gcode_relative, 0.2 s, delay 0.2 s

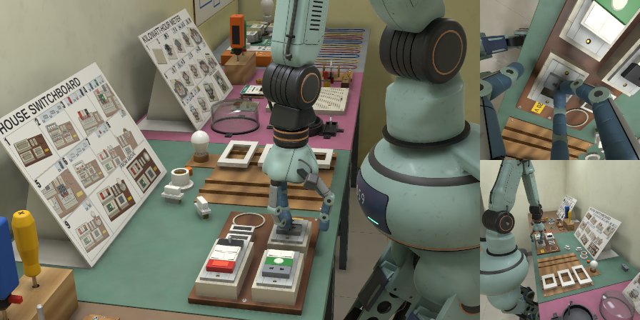R 266 111 65, 2 0 -100, 91 -42 1, 36, tips 0 -60 146, 7 5 146, -7 4 146. Base. Camera 548 1079 611, -18 -90 -39, -98 21 -3

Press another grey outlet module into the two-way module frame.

G91 G1 X0.5 Y0.2 Z8.2 A0.0 B0.0 C0.0 S38.8
M100 (index) 1.9 -0.8 0.1
M100 (middle) -1.0 -0.6 -0.1
